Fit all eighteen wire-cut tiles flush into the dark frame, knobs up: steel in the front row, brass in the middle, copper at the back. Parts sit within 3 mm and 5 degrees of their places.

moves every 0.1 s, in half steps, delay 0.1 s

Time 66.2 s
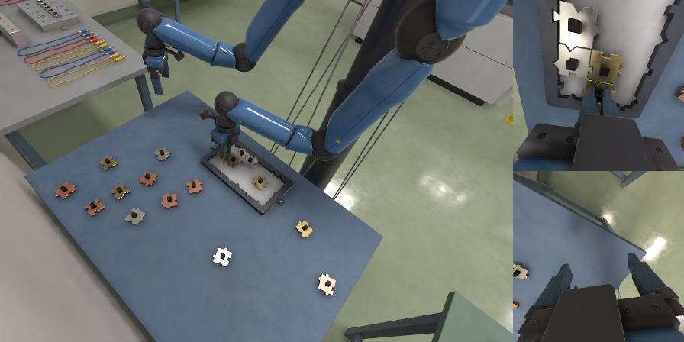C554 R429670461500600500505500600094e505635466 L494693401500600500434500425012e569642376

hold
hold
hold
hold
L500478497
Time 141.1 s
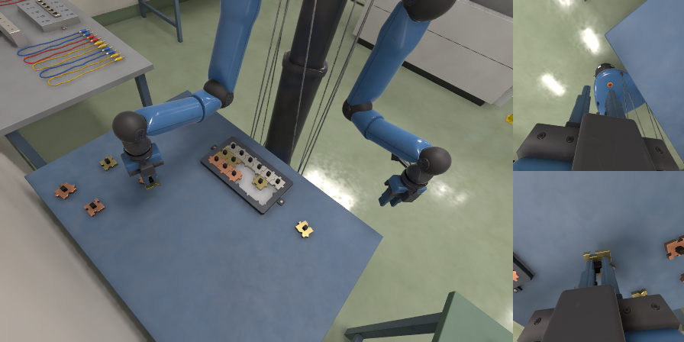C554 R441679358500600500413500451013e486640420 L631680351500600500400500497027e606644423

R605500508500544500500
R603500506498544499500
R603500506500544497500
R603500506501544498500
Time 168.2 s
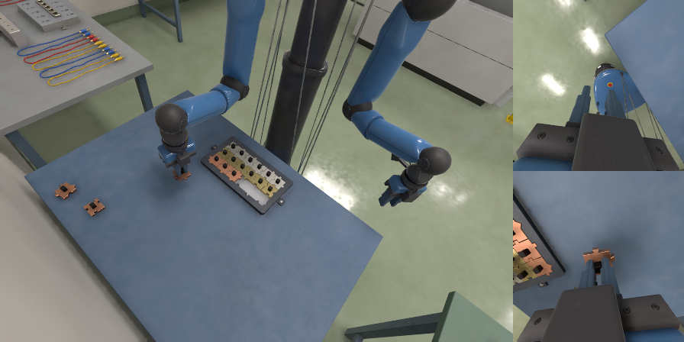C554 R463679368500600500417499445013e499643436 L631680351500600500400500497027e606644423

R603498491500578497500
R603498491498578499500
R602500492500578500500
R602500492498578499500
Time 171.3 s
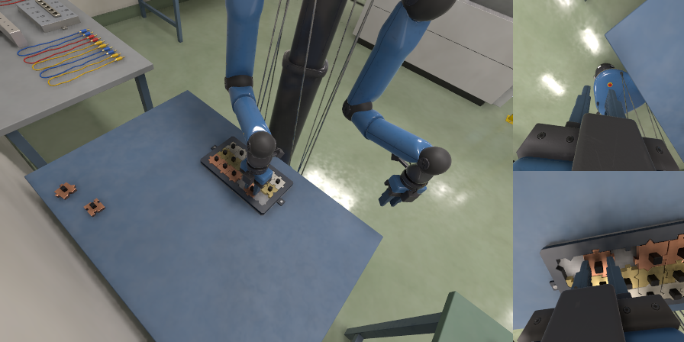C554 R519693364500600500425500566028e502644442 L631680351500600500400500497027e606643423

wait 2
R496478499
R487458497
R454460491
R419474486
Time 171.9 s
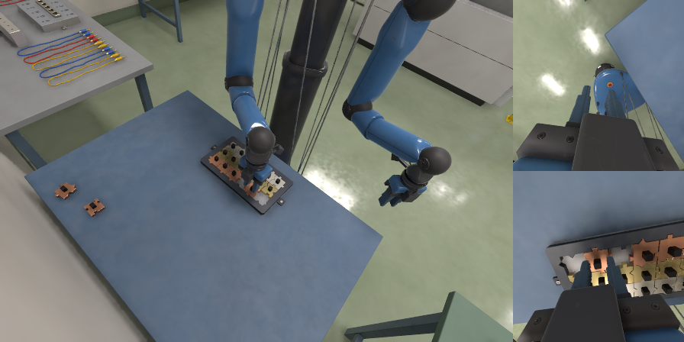C554 R517687363500600499425501566028e502644441 L631680351500600500400500497027e606643423

R402488485
R399496482
R399500482
R397500484
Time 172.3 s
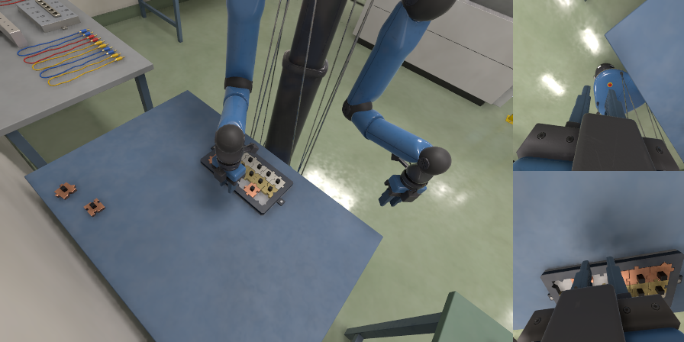C554 R495685359501600499425501566028e502644438 L631680351500600500400500497027e606644423

R396500482500498503500
R397500481
R397500481
R396500482
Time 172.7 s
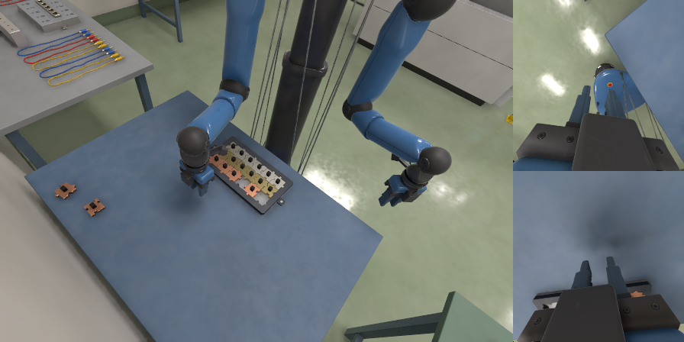C554 R473685355500600500424501566028e499643430 L631680351500600500400500497027e606643423

R396500482
R397500481
R399500482
R399500482
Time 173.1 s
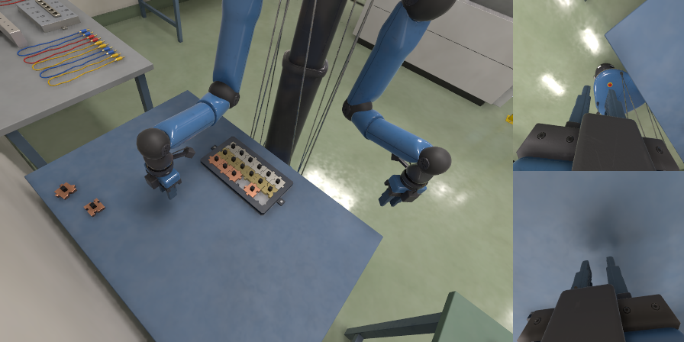C554 R450685351500600500424500566028e490641420 L631680351500600500400500497027e606643423

R397498481
R397498481
R399500482
R399500482
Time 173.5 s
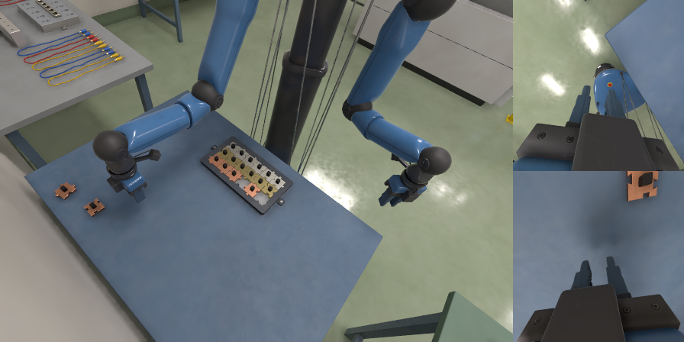C554 R427685346500600500424500565028e478635410 L631680351500600500400500497027e606643423

R400498483
R403500483
R416504486
R433508487
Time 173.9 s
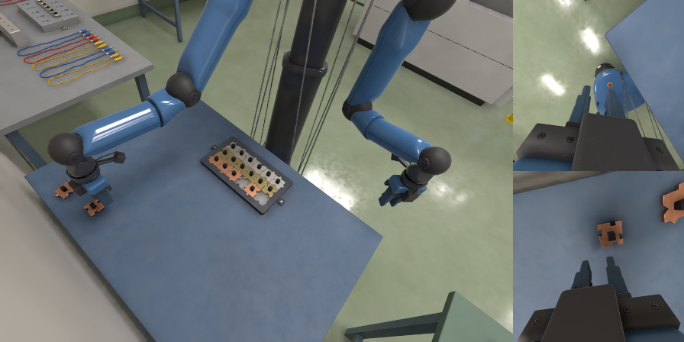C554 R405685343500600500424500566028e463624401 L631680351500600500400500497027e606643423

R456516490
R475518495
R491512498
hold
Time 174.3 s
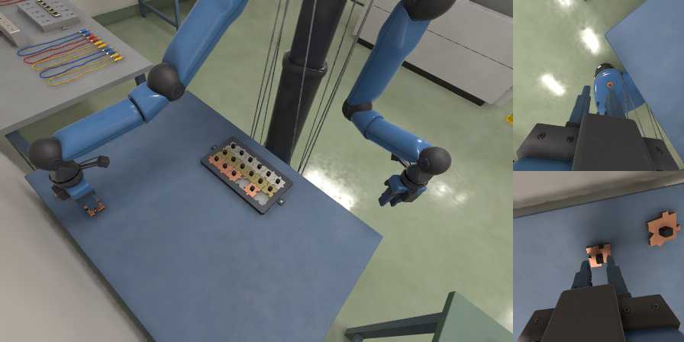C554 R397689341500600500424500566028e454615395 L631680351500600500400500497027e606644423

hold
hold
hold
R499512502
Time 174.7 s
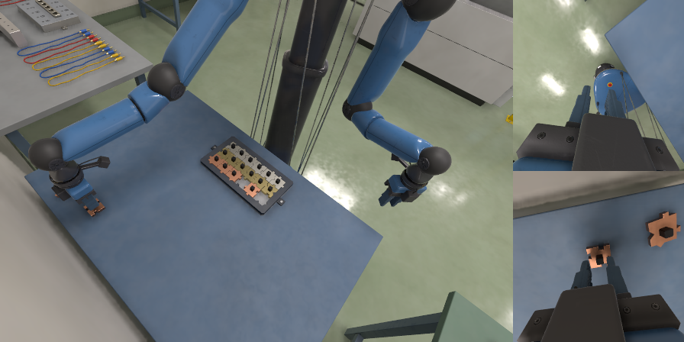C554 R397689341500600500424500566028e454615395 L631680351500600500400500497027e606643423

R497524503501500498495
R499526502
R498522499
R500512500
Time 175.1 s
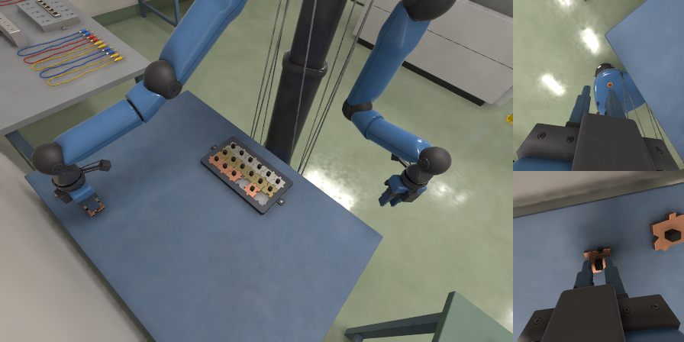C554 R397694341500600500424500566023e452613394 L631680351500600500400500497027e606643423

hold
hold
R500500500500500500477
hold
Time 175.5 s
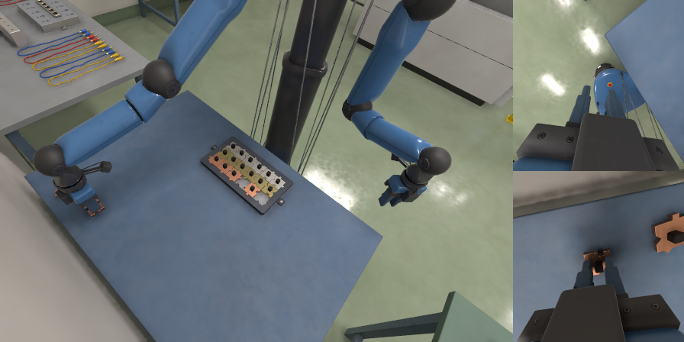C554 R397695341500600500424500566016e452612394 L631680351500600500400500497027e606643423

hold
hold
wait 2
R500476500
R504452501
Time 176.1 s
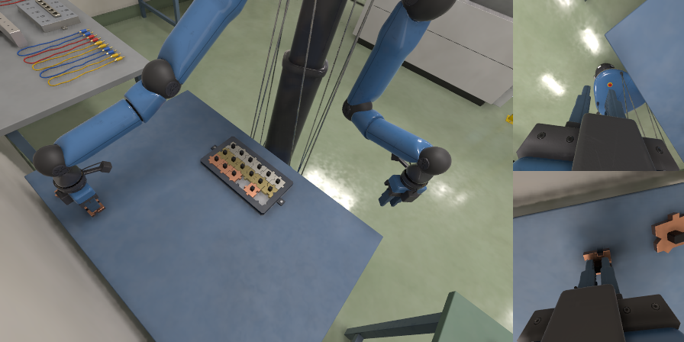C554 R397695341500600500424500566013e452612393 L631680351500600500400500497027e606643423

R523438506
R547434512
R570450518
R589474524
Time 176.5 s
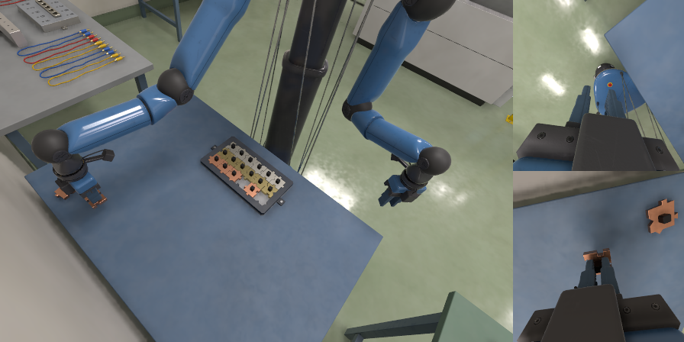C554 R403681343500600500424500565013e459621399 L631680351500600500400500497027e606644423

R601492525
R602498526
R604500528
R605500526
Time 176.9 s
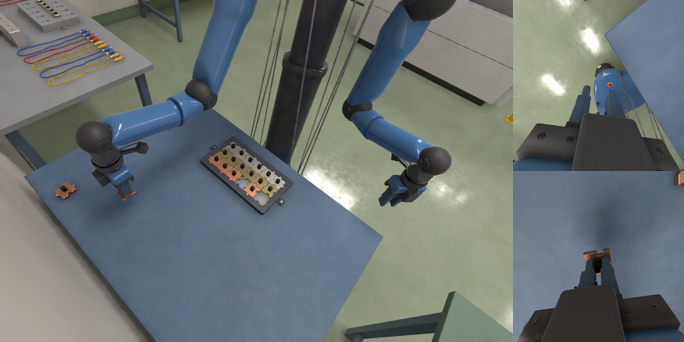C554 R423679348500600500424500566013e474633408 L631680351500600500400500497027e606644423

R605500526
R605500526
R604502525
R602502526
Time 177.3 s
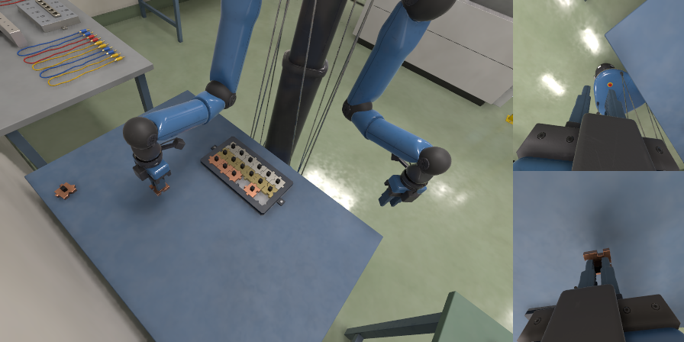C554 R449679355500600500424500566013e488640419 L631680351500600500400500497027e606644423

R602500526
R604500525
R605500526
R605500526
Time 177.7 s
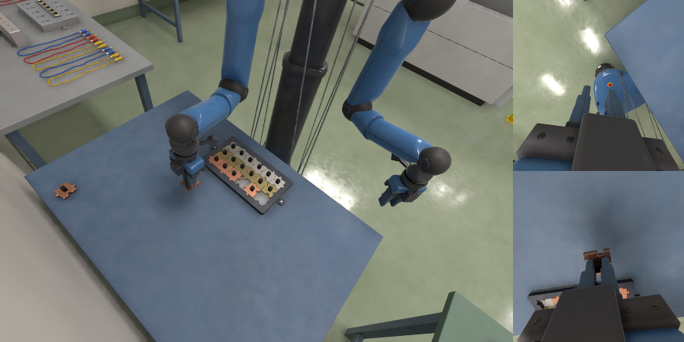C554 R471679361500600500424500566013e498643431 L631680351500600500400500497027e606643423

R604500525
R604500525
R602504526
R601508525
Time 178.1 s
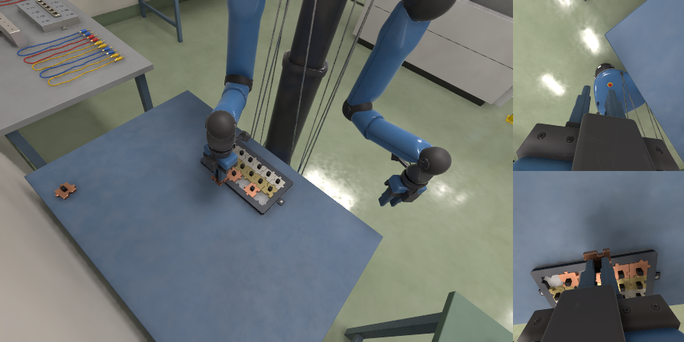C554 R494679367500600500424500566013e502644441 L631680351500600500400500497027e606643423

R583518521
R560534515
R535540508
R514536501
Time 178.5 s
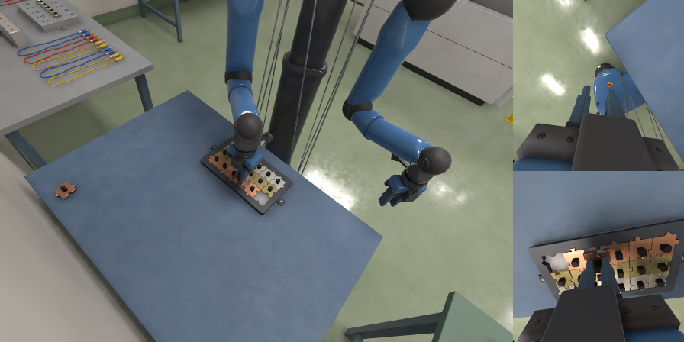C554 R509683371500600500424500566013e501643448 L631680351500600500400500497027e606643423

R503524500
hold
hold
R502502501
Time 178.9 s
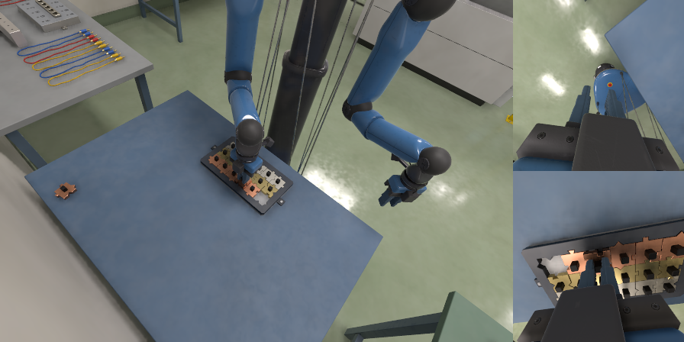C554 R511689371501600500424500566013e501643449 L631680351500600500400500497027e606643423

R500506503
R499510502
R500512500
R500512500
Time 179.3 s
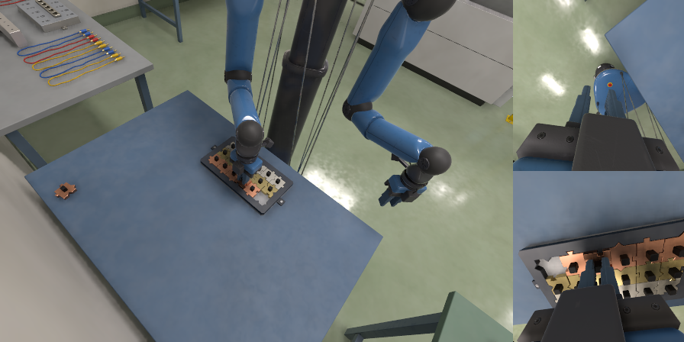C554 R511691371501600500424500566013e501643449 L631680351500600500400500497027e606643423

R500510500
R500506500
hold
hold
R500500500500502500515
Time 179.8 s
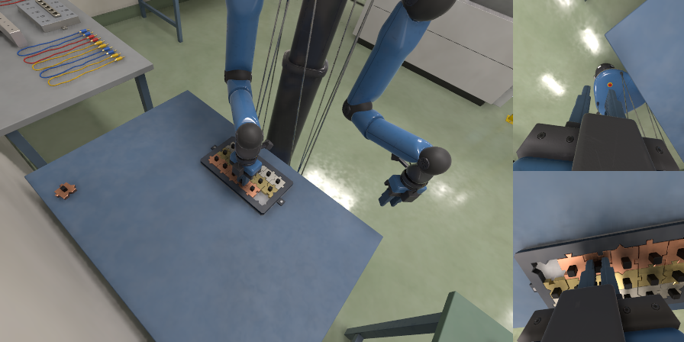C554 R511693371501600500424500566013e501643450 L631680351500600500400500497027e606643423

hold
hold
hold
hold
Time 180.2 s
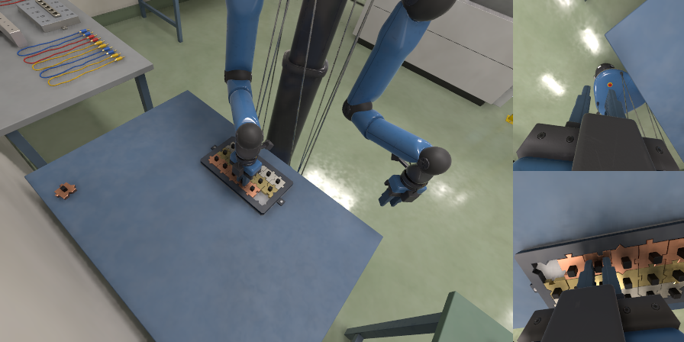C554 R511693371501600500425500566024e501643450 L631680351500600500400500497027e606643423

hold
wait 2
R494478501
R484458500
R451460494499498502500
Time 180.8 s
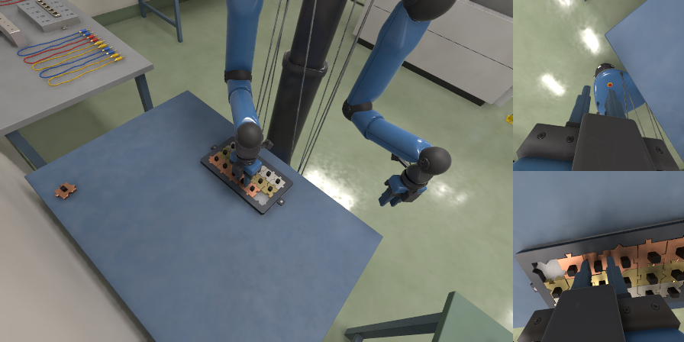C554 R511692371500600500425500566028e501643450 L631680351500600500400500497027e606644423

R416474489
R398488489499498502500
R394496488496496502500
R394500488495496503500
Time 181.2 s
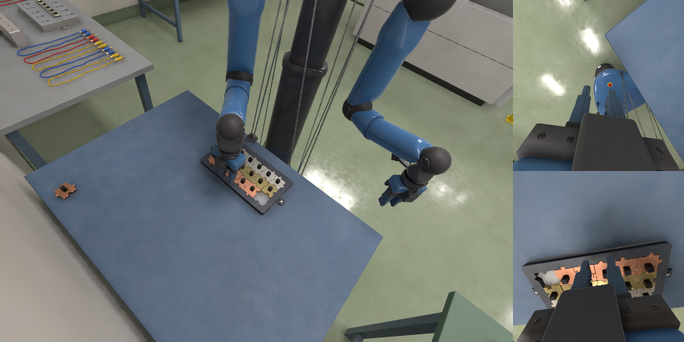C554 R495685369500600499424501565028e502643447 L631680351500600500400500497027e606643423

R394500488495496506500
R394500488495496506500
R392500487495494506500
R392500487495494506500
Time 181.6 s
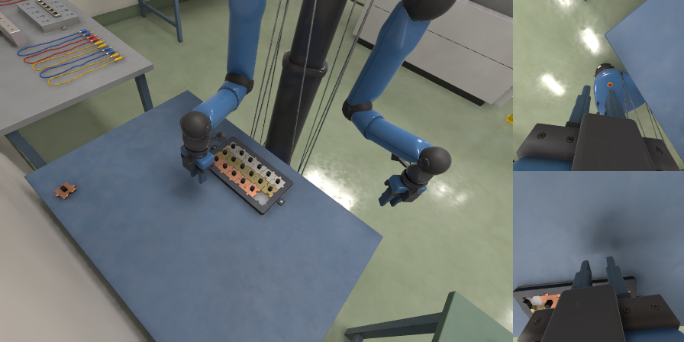C554 R471685366498600495422502563028e502644441 L631680351500600500400500497027e606643423

R392500487493496505500
R392500487493496505500
R392500487495494506500
R392498487495494506500
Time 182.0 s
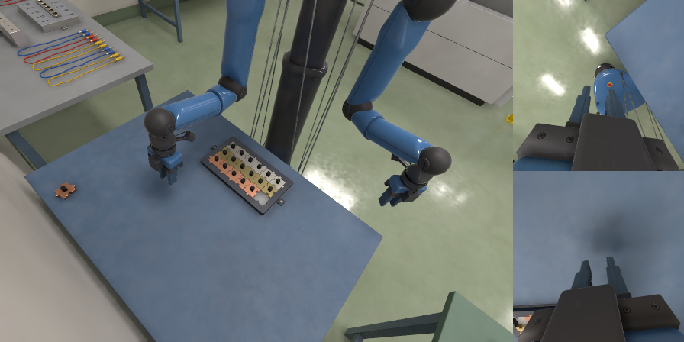C554 R447685363496599490420502559028e496643432 L631680351500600500400500497027e606644423

R392498487495496506500
R392500487495496506500
R392500487495496506500
R392498487495494506500
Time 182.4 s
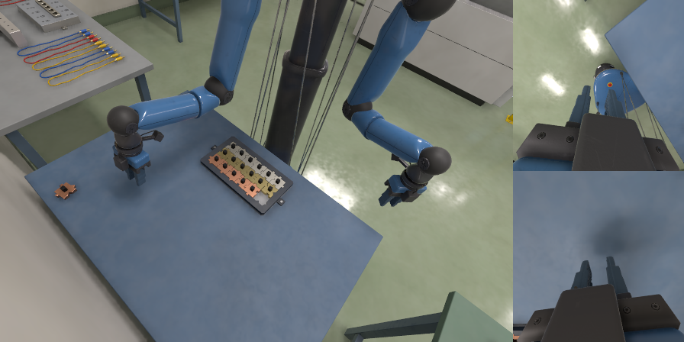C554 R423685360492599486417501556028e484640424 L631680351500600500400500497027e606644423

R392498487493494505500
R394500488493496505500
R394500488495496506500
R395498487496496505500
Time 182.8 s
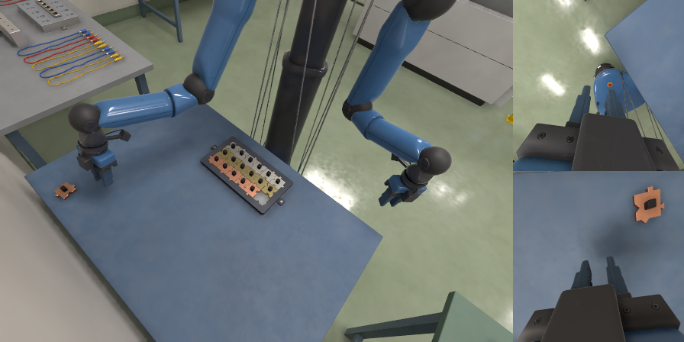C554 R400685358490598482415501553028e469634416 L631680351500600500400500497027e606643423

R398498486497498503500
R411504489497498503500
R428510493
R453514495
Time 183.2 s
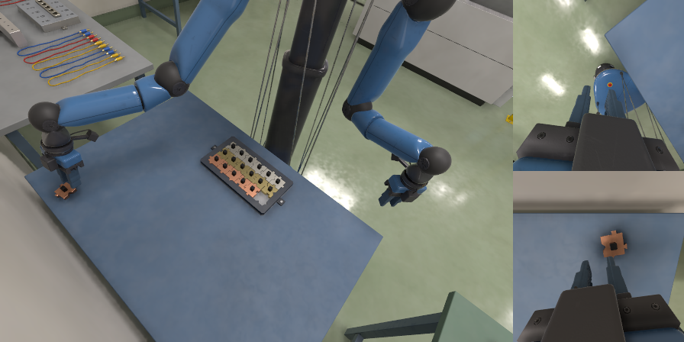C554 R378685355489597480414501551028e452622410 L631680351500600500400500497027e606643423

R474516497
R490512497
hold
hold
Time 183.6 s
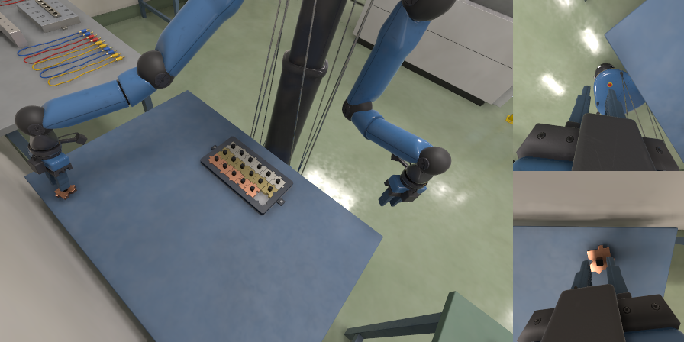C554 R371688354488597479414500550028e445615407 L631680351500600500400500497027e606643423

hold
R499512502
R499524502500500500495
R500526503
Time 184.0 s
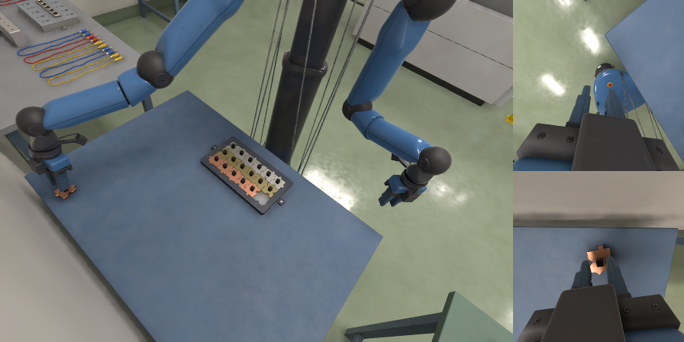C554 R371690354488597479414500550028e444614406 L631680351500600500400500497027e606643423

R499522502
R500512500
hold
hold
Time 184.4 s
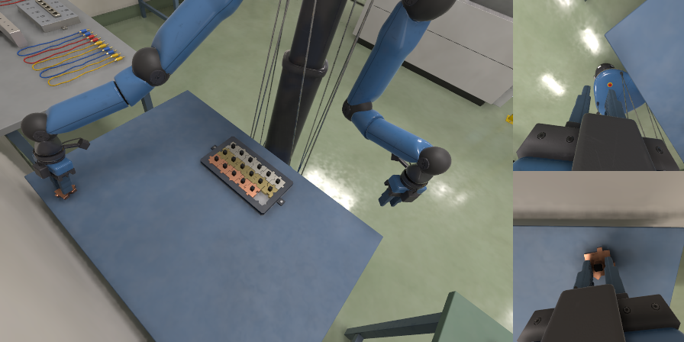C554 R370694354488597479414500550023e443612406 L631680351500600500400500497027e606643423

R500498500500500500477
hold
R500500500
hold
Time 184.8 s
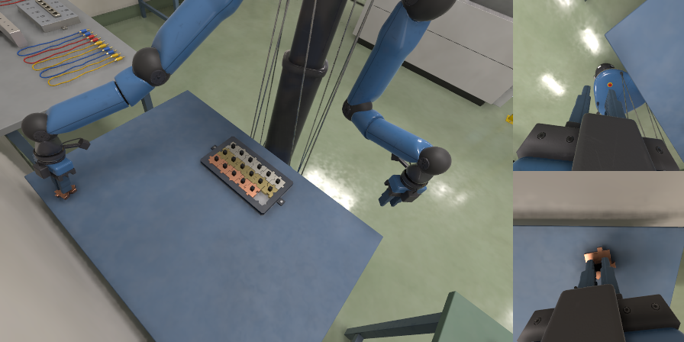C554 R371694354488597479414500550013e443612406 L631680351500600500400500497027e606643423

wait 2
R500496500 L500494500
R500484500e503488503 L500482500e500484500
R500464500e503470503 L502468501e500468500
R500450500e503464503 L502456501e500458500
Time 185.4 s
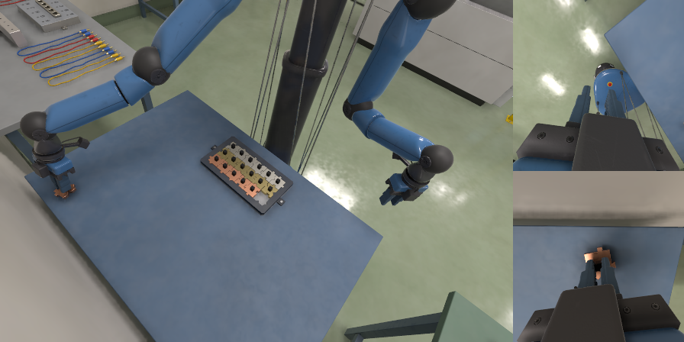C554 R370692354488597479414500550013e443611406 L631677351500600500400500497027e606642423

R502448501e505466504 L502452501e501460498
R502452501e503466503 L502456501e501460498
R500458500e502464501 L500460500e500460500
R498460499e502462501 L500462500e500460500
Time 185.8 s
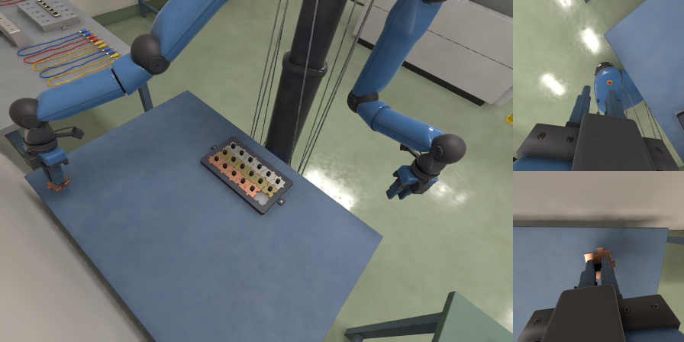C554 R371681355488597479414500550013e444603406 L631667351500600500400500497027e606634423

R500462500e500462500 L500464500e500462500
R500468500e498460499 L500470500e499462502
R500480500e496464499 L502484501e499470504
Re498482499 L502496501e499486504
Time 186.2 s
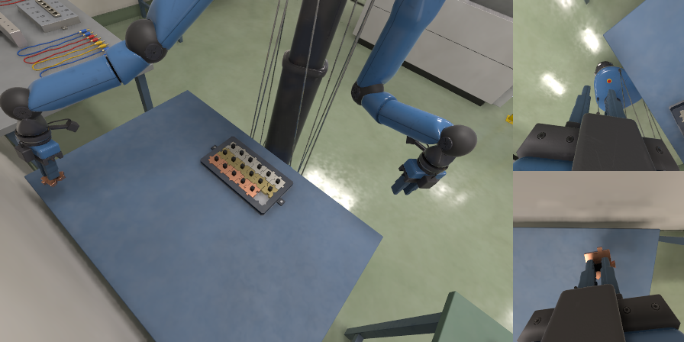C554 R370674354488597479414500550013e443595406 L631660351500600500400500497027e606625423

hold
hold
hold
R526498500
